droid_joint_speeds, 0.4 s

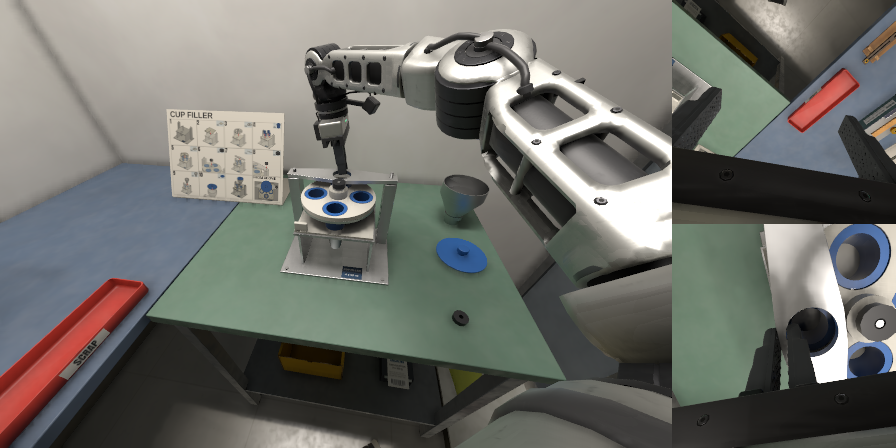R joints 109 16 -120 41 -66 96 140, 587 -235 211, -9 -16 -98, -87 50 0, 8. L joints -14 143 63 94 -32 111 -127, 288 184 475, 0 0 -100, 0 100 0, 110. Torso joints 425. Base. Head -22 40. Camera 119 -31 458, 71 -28 -64, -37 -93 0

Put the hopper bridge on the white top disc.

[0.01, 0.01, 0.00, 0.03, 0.00, -0.01, 0.01, 0.78, 0.00, 0.00, 0.00, 0.00, 0.00, 0.00, 0.00, 0.00, 0.000, 0.000, 0.000, 0.000, 0.00, 0.00]
